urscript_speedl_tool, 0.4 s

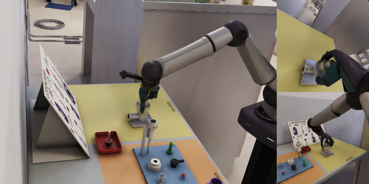R 104 743 1246, 0 100 0, 9 0 100, 57, tips 15 10 124, 24 82 125, 6 82 125, -10 43 56, -22 42 51. Base. Camera 821, 6 48 88, 99 -11 0

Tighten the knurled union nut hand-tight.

speedl(in_tool([-0.004, 0.000, -0.001, 0.01, 0.00, -2.24]), a=5)
rq_move(92)
set_thumb([0.000, 0.004, 0.000])
set_index([0.000, 0.000, 0.000])
set_middle([0.000, 0.000, 0.000])
set_ring([0.001, -0.006, 0.009])
set_little([-0.001, -0.002, 0.005])
set_base([0.000, 0.000, 0.000])
